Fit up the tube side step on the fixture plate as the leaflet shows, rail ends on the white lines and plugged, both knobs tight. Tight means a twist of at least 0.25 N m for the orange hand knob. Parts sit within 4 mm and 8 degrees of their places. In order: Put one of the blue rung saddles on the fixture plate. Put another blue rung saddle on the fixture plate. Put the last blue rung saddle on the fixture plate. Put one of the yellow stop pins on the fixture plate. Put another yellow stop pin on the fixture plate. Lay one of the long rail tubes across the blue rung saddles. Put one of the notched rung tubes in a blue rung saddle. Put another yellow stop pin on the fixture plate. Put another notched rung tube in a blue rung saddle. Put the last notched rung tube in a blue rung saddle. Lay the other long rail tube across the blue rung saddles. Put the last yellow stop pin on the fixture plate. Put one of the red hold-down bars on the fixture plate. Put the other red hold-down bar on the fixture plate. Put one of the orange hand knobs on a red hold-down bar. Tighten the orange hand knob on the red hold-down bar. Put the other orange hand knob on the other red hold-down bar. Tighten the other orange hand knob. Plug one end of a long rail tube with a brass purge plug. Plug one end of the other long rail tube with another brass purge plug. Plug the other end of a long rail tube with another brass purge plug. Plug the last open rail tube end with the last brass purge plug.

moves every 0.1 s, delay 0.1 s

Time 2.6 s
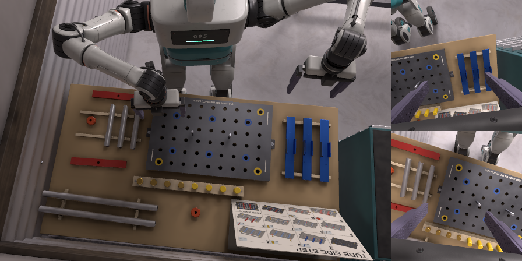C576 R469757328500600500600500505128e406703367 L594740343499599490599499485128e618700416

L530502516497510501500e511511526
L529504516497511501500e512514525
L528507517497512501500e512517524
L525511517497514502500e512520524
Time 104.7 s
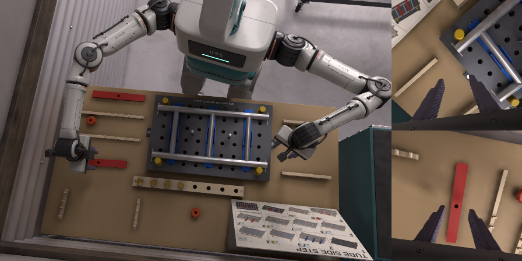C576 R396811295500600500507500600053e409735369 L580793303500600500421500561056e643739341

R501524499
R500519500
R500514500500500500460
R500508500500500500460
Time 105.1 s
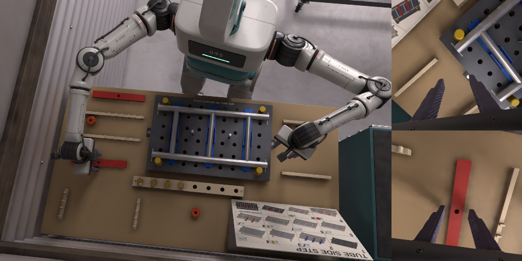C576 R396820295500600500507500600053e409739368 L580793303500600500421500561056e643739341

R500504500500500500460
R500501500
hold
R500500500500500500465
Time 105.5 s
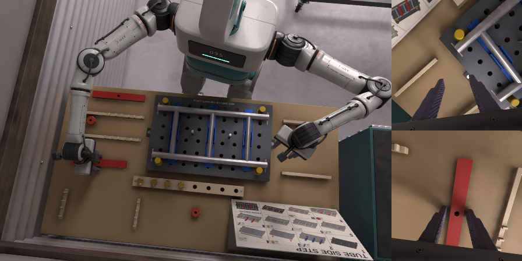C576 R396822295500600500507500600035e409740368 L580793303500600500421500561056e643739341

hold
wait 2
R503488501500499500500
R510477502500496500500
R527470507499488500500
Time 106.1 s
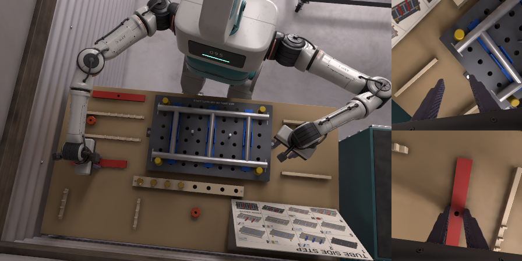C576 R397819295500600500505500600029e408737369 L579793303500600500421500561056e643739341

R544471513500479500500
R555476516500474500500
R560482517501472499500e500480509
R562485518501471499500
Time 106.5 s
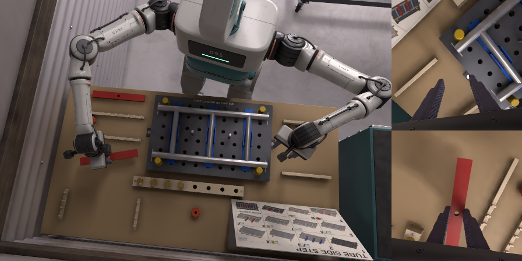C576 R417808301499600499474501596029e406727375 L580793303500600500421500561056e643739341

R562485518501470499500
R562486518501470499500
R562486518501471499500
R563486518500471500500
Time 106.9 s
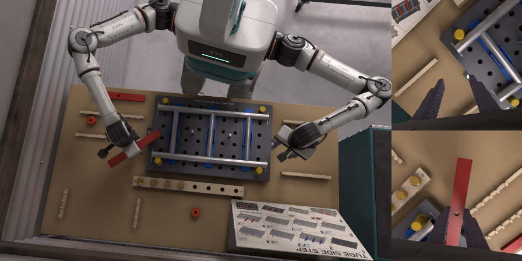C576 R443802309500600500435500576029e409722374 L580793303500600500421500561056e643739341

R562486518500471500500e519487487
R562486518501471499500e522487485
R561486517501471499500e525489483
R560488517500473499500e527491483
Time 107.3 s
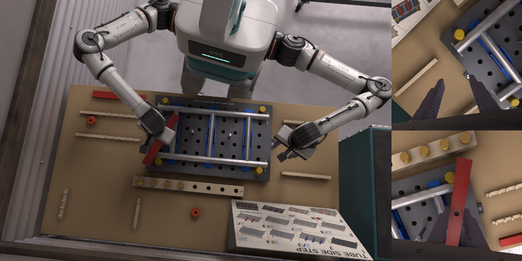C576 R470796316499600500409499540029e419716367 L580793303500600500421500561056e643739341

R557491516500476499500
R544498513500483499500
R529504509500491499500
R513504504
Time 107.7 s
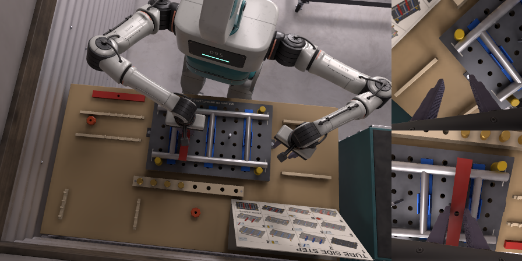C576 R492794323500600500401500510029e429714361 L580793303500600500421500561056e643739341

hold
hold
R500503499
R501508499
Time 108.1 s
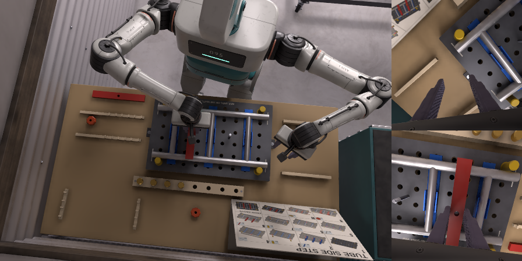C576 R493795323500600500400500509029e429715361 L580793303500600500421500561056e643739341

R500509499
R500507500
hold
R500501500
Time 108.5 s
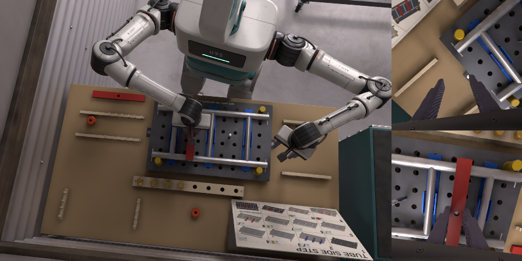C576 R494798323500600500400500509029e429716360 L580793303500600500421500561056e643739341

hold
hold
R500506501
R500513501
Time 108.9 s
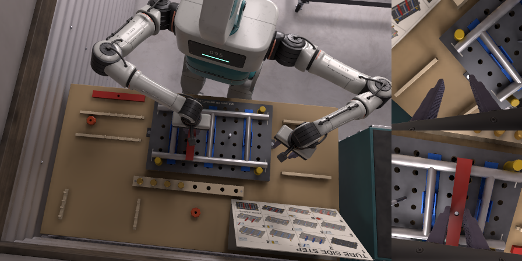C576 R494799323500600500400500509029e429717360 L580793303500600500421500561056e643739341

R500516501
R500514500
R500508500
R500502500
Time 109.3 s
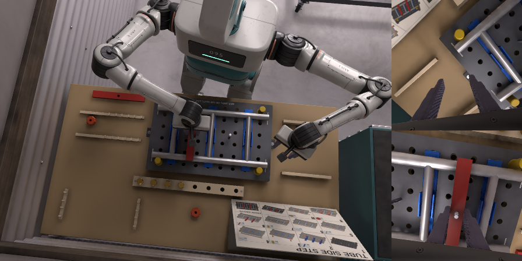C576 R494805323500600500400500510030e429719358 L580793303500600500421500561056e643739341

R500501500
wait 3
R500501500500500500520
R500502500
hold
hold
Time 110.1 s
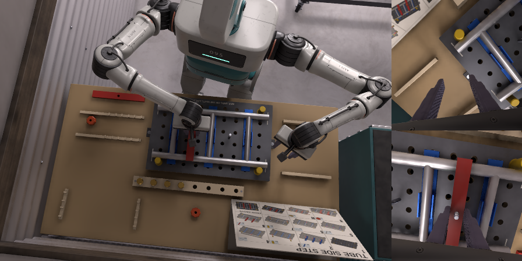C576 R494805323500600500400500510039e430719358 L580793303500600500421500561056e643739341

R500500500
R500492500
R500480500
R494472503500504500500
